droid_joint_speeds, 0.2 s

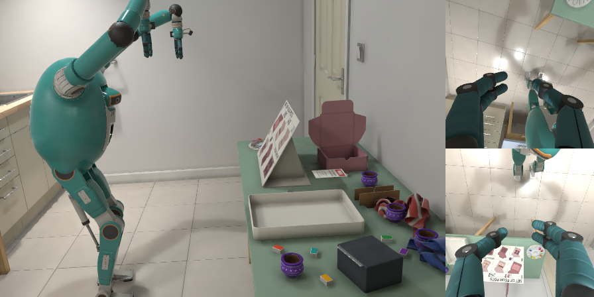R joints 125 58 -59 96 126 -115 -11, 354 -112 528, 0 0 -100, 0 100 0, 40, tips 0 -29 145, 12 28 147, -12 28 147. L joints 126 73 -89 73 -66 107 -56, 499 324 473, 0 0 -100, 9 -100 0, 40, tips 0 29 146, 12 -28 147, -12 -28 147. Torso joints 471. Base. Camera 480 -2013 660, 9 95 -30, 99 -11 -7

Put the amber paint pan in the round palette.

[0.01, -0.01, 0.00, 0.01, 0.01, 0.00, 0.01, 0.68, 0.000, 0.000, 0.000, 0.000, 0.000, 0.000, 0.000, 0.000, 0.000, 0.00, 0.02, 0.00, 0.02, 0.00, 0.00, 0.00, 0.68, 0.000, 0.000, 0.000, 0.000, 0.000, 0.000, 0.000, 0.000, 0.000, 0.000, 0.046, -0.078, -0.02]
